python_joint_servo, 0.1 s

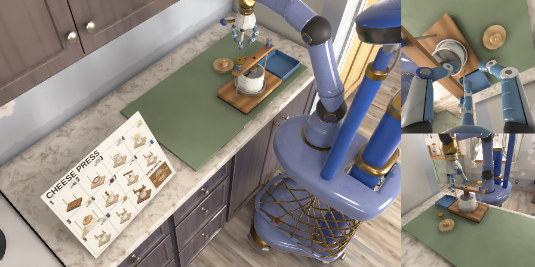R joints -26 18 -37 80 11 85 53, 511 -12 239, 1 0 -100, 45 -89 0, 44, tips 0 -30 146, 26 15 146, -26 15 147. Torso joints 506. Base. Camera -229 1039 1231, 43 -45 -78, -74 -68 -1
arm.servo_j([-0.456, 0.313, -0.645, 1.403, 0.193, 1.479, 0.922])
arm.gripper.move(0.044)
arm.move_thumb(0.000, -0.030, 0.146)
arm.move_index(0.026, 0.015, 0.146)
arm.move_middle(-0.026, 0.015, 0.147)
torso.move(0.506)
base.move(0.000, 0.000, 0.000)

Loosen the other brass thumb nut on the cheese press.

arm.servo_j([-0.616, 0.249, -0.695, 1.408, 0.162, 1.544, 1.504])
arm.move_middle(-0.025, 0.015, 0.146)
